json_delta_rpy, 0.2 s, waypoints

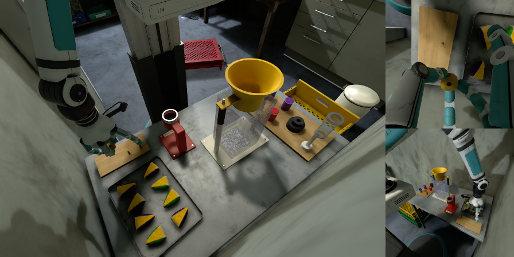R 398 -408 148, 0 1 -100, 73 -69 -1, 23, tips 0 -20 145, 90 -29 145, 11 15 146, -12 16 146, -97 -32 142. Camera 817 -334 673, -50 30 -81, 54 84 -3

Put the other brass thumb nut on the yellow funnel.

{"arm": {"position": {"x": 35.9, "y": 63.8, "z": 69.2}, "rotation": {"roll": 0.8, "pitch": 0.0, "yaw": 3.6}, "grip": 0.05, "thumb": {"thumb_x": 0.0, "thumb_y": 10.7, "thumb_z": -5.9}, "index": {"index_x": 0.9, "index_y": -0.5, "index_z": -0.5}, "middle": {"middle_x": -6.4, "middle_y": -8.4, "middle_z": -5.2}, "ring": {"ring_x": 6.6, "ring_y": -8.0, "ring_z": -4.9}, "little": {"little_x": -2.2, "little_y": -1.0, "little_z": -2.0}}}
